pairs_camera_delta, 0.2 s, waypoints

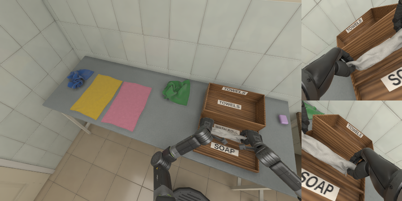R 564 231 888, 4 35 94, 28 -90 33, 15, tips 15 33 124, 21 64 126, 4 62 125, -12 57 122, -28 59 109. L 372 177 941, 23 40 88, -40 87 -29, 1, tips 16 -43 123, 21 -58 125, 4 -60 125, -13 -55 121, -27 -57 109. Base. Camera 1010, -7 -53 -84

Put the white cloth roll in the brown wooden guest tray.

R: position x=+0 y=+0 z=-1 grip=-14 thumb thumb_x=+0 thumb_y=+4 thumb_z=-1 index index_x=-1 index_y=-4 index_z=-1 middle middle_x=+0 middle_y=+0 middle_z=+0 ring ring_x=+0 ring_y=+0 ring_z=+0 little little_x=+0 little_y=+0 little_z=+0 | L: position x=+0 y=+0 z=-1 grip=-1 thumb thumb_x=+0 thumb_y=-6 thumb_z=-2 index index_x=+0 index_y=+6 index_z=-2 middle middle_x=+0 middle_y=+1 middle_z=-1 ring ring_x=+0 ring_y=-1 ring_z=+0 little little_x=+0 little_y=+0 little_z=+0 | base forward=+0 left=-9 turn_left=-0.1
